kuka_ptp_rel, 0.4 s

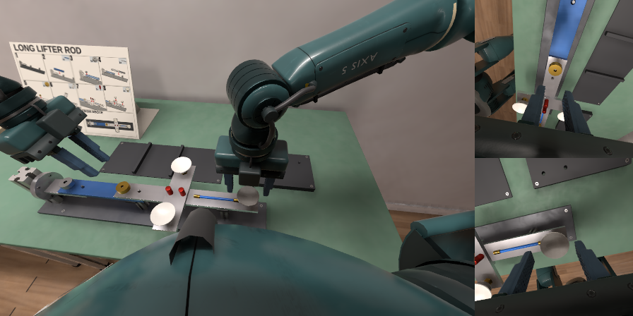R joints 115 28 -107 130 -75 72 113, 293 -69 160, 0 0 -100, -28 -96 0, 63. L joints 126 64 -122 115 -58 75 117, 379 227 196, -10 -33 -94, 96 -28 0, 28. Torso joints 422. Base. Head -10 50. Camera 105 -13 486, 63 -11 -77, -17 -99 0

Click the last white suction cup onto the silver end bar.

R: PTP_REL {A1 3.03, A2 1.29, A3 3.96, A4 -1.10, A5 5.75, A6 3.54, A7 -2.09}
